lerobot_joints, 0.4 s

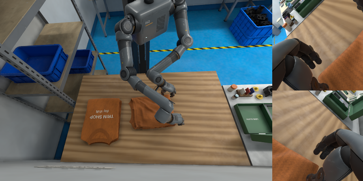R joints 40 32 -20 64 69 -71 -50, 675 -238 76, 0 0 -100, 50 86 0, 45, tips 17 16 123, 26 78 125, 6 78 125, -15 78 121. L joints 62 -4 -81 71 34 -107 133, 495 -143 79, 0 0 -100, -68 -74 0, 45, tips 17 -16 124, 26 -77 125, 6 -77 125, -15 -78 121. Torso joints 672. Base. Camera 759 -529 957, -44 21 -87, 55 83 -8
{"right_j1.pos": 39.9, "right_j2.pos": 32.1, "right_j3.pos": -20.0, "right_j4.pos": 64.1, "right_j5.pos": 68.8, "right_j6.pos": -70.8, "right_j7.pos": -50.2, "right_grip.pos": 47, "right_thumb_x.pos": 16.8, "right_thumb_y.pos": 15.8, "right_thumb_z.pos": 123.5, "right_index_x.pos": 26.3, "right_index_y.pos": 77.5, "right_index_z.pos": 124.9, "right_middle_x.pos": 5.6, "right_middle_y.pos": 77.7, "right_middle_z.pos": 124.8, "right_ring_x.pos": -15.3, "right_ring_y.pos": 77.8, "right_ring_z.pos": 121.2, "left_j1.pos": 62.4, "left_j2.pos": -4.4, "left_j3.pos": -81.4, "left_j4.pos": 70.5, "left_j5.pos": 33.7, "left_j6.pos": -107.3, "left_j7.pos": 133.4, "left_grip.pos": 47, "left_thumb_x.pos": 16.6, "left_thumb_y.pos": -16.0, "left_thumb_z.pos": 123.5, "left_index_x.pos": 26.3, "left_index_y.pos": -77.4, "left_index_z.pos": 124.6, "left_middle_x.pos": 5.6, "left_middle_y.pos": -77.3, "left_middle_z.pos": 124.5, "left_ring_x.pos": -15.3, "left_ring_y.pos": -77.9, "left_ring_z.pos": 121.3, "t1.pos": 671.8, "forward.pos": 0.0, "left.pos": 0.0, "turn_left.pos": 0.0}

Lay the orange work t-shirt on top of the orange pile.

{"right_j1.pos": 39.9, "right_j2.pos": 31.8, "right_j3.pos": -20.2, "right_j4.pos": 63.9, "right_j5.pos": 68.7, "right_j6.pos": -70.5, "right_j7.pos": -50.2, "right_grip.pos": 47, "right_thumb_x.pos": 16.7, "right_thumb_y.pos": 16.1, "right_thumb_z.pos": 123.5, "right_index_x.pos": 26.4, "right_index_y.pos": 77.3, "right_index_z.pos": 124.9, "right_middle_x.pos": 5.6, "right_middle_y.pos": 78.4, "right_middle_z.pos": 124.8, "right_ring_x.pos": -15.4, "right_ring_y.pos": 77.6, "right_ring_z.pos": 121.2, "left_j1.pos": 62.7, "left_j2.pos": -4.6, "left_j3.pos": -81.5, "left_j4.pos": 69.7, "left_j5.pos": 34.3, "left_j6.pos": -107.1, "left_j7.pos": 134.0, "left_grip.pos": 47, "left_thumb_x.pos": 16.5, "left_thumb_y.pos": -16.2, "left_thumb_z.pos": 123.5, "left_index_x.pos": 26.4, "left_index_y.pos": -77.2, "left_index_z.pos": 124.6, "left_middle_x.pos": 5.6, "left_middle_y.pos": -78.1, "left_middle_z.pos": 124.5, "left_ring_x.pos": -15.5, "left_ring_y.pos": -78.5, "left_ring_z.pos": 121.3, "t1.pos": 672.3, "forward.pos": 0.0, "left.pos": 0.0, "turn_left.pos": 0.0}
